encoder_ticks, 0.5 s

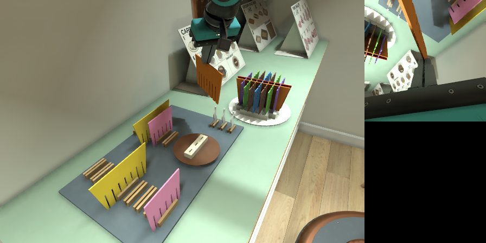R joints 9 -6 100 -22 65 49, 656 -170 251, 31 -39 -87, 79 62 0, 2. Camera 502 420 462, 31 -76 -57, -94 -34 -5
2149,1977,3184,1799,2790,2601,2

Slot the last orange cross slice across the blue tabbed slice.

2374,1907,3249,2036,2694,2076,0
